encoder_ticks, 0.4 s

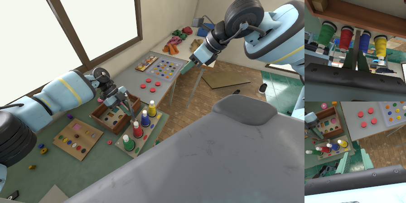R joints 106 86 -61 130 -86 81 20, 414 -353 1122, 45 20 -87, 42 -91 1, 32. L joints 105 -3 -101 51 -48 85 78, 463 -87 933, -55 -32 -77, 50 -87 1, 13. Torso joints 453. Base. Head -30 50. Camera 152 -39 1363, 56 -32 -77, -50 -87 0
3251,3027,1352,3523,1075,2967,2280,32,3247,2017,904,2630,1502,3011,2934,13,453,0,0,2048,1706,2617

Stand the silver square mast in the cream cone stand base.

3251,3027,1352,3523,1075,2967,2279,32,3225,2009,896,2609,1493,3003,2915,0,453,0,0,2048,1706,2617
